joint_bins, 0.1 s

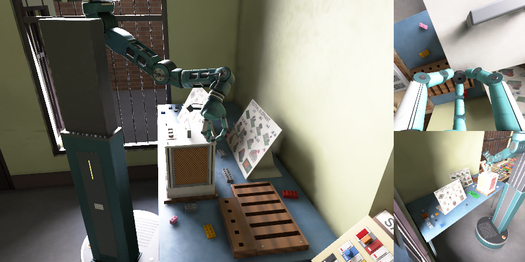R joints 98 53 46 -40 -107 -83, -65 -522 1058, 0 0 -100, 91 -42 0, 27, tips 0 -22 152, 19 11 152, -18 11 152. Torso joints 828. Base. Camera -1011 -712 1565, 86 23 -44, 26 -97 -1

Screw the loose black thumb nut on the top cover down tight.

128 118 148 132 143 94 49 128 128 128 128 128 128 128 128 128 128 128 128 128
